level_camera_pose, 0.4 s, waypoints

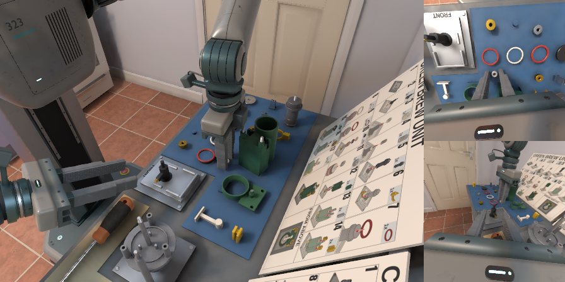R -195 452 377, 76 34 55, 58 0 -81, 46. L 10 524 474, 0 100 0, 40 0 91, 27. Camera 538, -3 70 72, 100 4 0
R451613344576534555558500419046 L502631369500600500540500591027

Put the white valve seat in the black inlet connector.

L502631369500600500541500591006
